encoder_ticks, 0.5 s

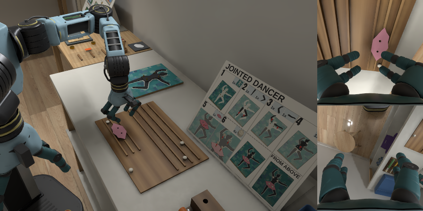R joints 122 10 -112 52 -56 98 128, 562 -92 300, 0 0 -100, 0 100 0, 112, tips 19 -66 131, 19 66 131, -19 66 131, -19 -66 131. L joints 96 88 -106 127 -96 82 -64, 362 343 60, 0 1 -100, -23 -97 0, 40, tips 19 28 112, 19 -28 112, -19 -28 113, -19 28 112. Torso joints 643. Base. Camera 918 -184 711, -47 63 -62, 80 61 2
3432,2162,771,2639,1409,3158,3505,112,19,-66,131,19,66,131,-19,66,131,-19,-66,131,3140,3046,842,3488,955,2981,1321,40,19,28,112,19,-28,112,-19,-28,113,-19,28,112,643,0,0,2048

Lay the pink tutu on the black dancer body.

3432,2163,771,2640,1410,3158,3505,112,19,-66,131,19,66,131,-19,66,131,-19,-66,131,3110,2982,830,3480,935,2939,1299,40,19,29,112,19,-28,112,-19,-28,113,-19,28,112,643,0,0,2048
